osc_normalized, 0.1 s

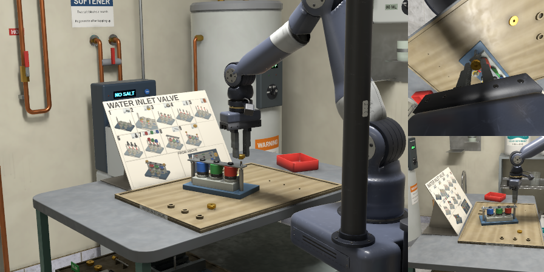R 441 153 137, 0 -1 -100, -9 100 0, 24. Base. Camera -988 910 501, 90 -40 -19, -41 -91 -2

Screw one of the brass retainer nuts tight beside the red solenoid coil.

[0.001, 0.001, -0.016, 0.000, 0.000, 0.000, 0.68, 0.000, 0.000, 0.000]
